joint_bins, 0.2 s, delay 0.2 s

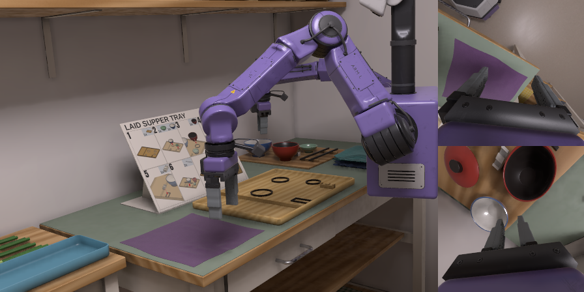R joints 126 45 37 58 -37 -94 -2, 611 -503 934, 9 -16 -98, -50 85 -18, 30. L joints 154 -11 -38 112 48 -66 -32, 418 422 923, 0 0 -100, 0 100 0, 94. Torso joints 632. Base. Camera -33 1514 1304, 38 -91 -20, -93 -37 -7

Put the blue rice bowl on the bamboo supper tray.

126 128 128 126 128 129 127 81 128 128 128 128 128 128 128 255 128 128 128 128
